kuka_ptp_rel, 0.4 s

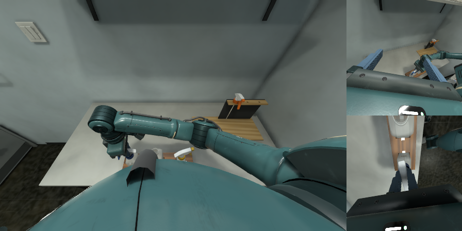R joints 51 -11 -71 87 47 -109 173, 335 133 200, -1 0 -100, -100 -1 1, 16. L joints 29 67 41 107 -66 102 -12, 343 399 619, 65 -63 -42, -70 -71 -2, 110. Torso joints 493. Base. Head -11 50. Camera 105 -15 657, 64 -13 -76, -19 -98 0

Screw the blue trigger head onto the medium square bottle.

R: PTP_REL {A1 0.08, A2 -0.07, A3 0.02, A4 -0.22, A5 0.00, A6 0.02, A7 -0.07}
R: GRIP(36.3)
L: PTP_REL {A1 -0.01, A2 -0.04, A3 0.07, A4 -0.01, A5 -0.01, A6 0.06, A7 -0.01}
